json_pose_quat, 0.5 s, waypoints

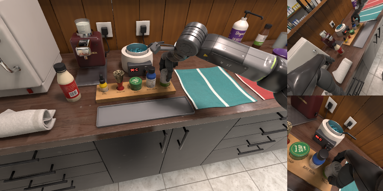R 585 -215 980, 0 0 -100, 100 1 0, 40, tips 16 17 125, 24 72 125, 6 73 125, -10 42 56, -22 42 51. L 353 337 1153, 0 0 -100, -88 47 0, 96, tips 15 12 123, 21 -106 124, 4 -106 125, -13 -107 122, -28 -104 102. Base. Head -11 39. Camera 121 -16 1330, 70 -15 -70, -20 -98 2
{"right": {"position": [0.585, -0.215, 0.980], "rotation": [0.001, 0.704, 0.711, 0.002], "gripper": 0.040, "thumb": [0.016, 0.017, 0.125], "index": [0.024, 0.072, 0.125], "middle": [0.006, 0.073, 0.125], "ring": [-0.010, 0.042, 0.056], "little": [-0.022, 0.042, 0.051]}, "left": {"position": [0.353, 0.337, 1.153], "rotation": [0.002, 0.515, -0.857, -0.001], "gripper": 0.096, "thumb": [0.015, 0.012, 0.123], "index": [0.021, -0.106, 0.124], "middle": [0.004, -0.106, 0.125], "ring": [-0.013, -0.107, 0.122], "little": [-0.028, -0.104, 0.102]}, "base": [0.000, 0.000, 0.000], "head": [-0.200, 0.681]}

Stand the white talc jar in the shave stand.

{"right": {"position": [0.584, -0.216, 0.969], "rotation": [0.000, 0.703, 0.711, -0.003], "gripper": 0.025, "thumb": [0.016, 0.035, 0.122], "index": [0.024, 0.064, 0.124], "middle": [0.005, 0.065, 0.123], "little": [-0.021, 0.041, 0.052]}}
